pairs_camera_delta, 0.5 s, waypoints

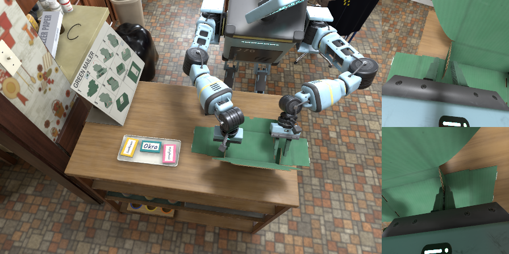R 148 83 1063, 1 55 84, -99 -11 9, 2. L 376 108 1046, -8 94 32, -99 -11 9, 30. Base. Camera 1879, -2 -52 -86

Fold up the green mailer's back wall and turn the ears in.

R: position x=+2 y=-6 z=+23 rotation rx=-17.6 ry=-2.3 rz=+1.9 grip=-2 | L: position x=+10 y=-65 z=+29 rotation rx=-1.5 ry=-0.1 rz=+0.1 | base forward=+0 left=+0 turn_left=+0.0
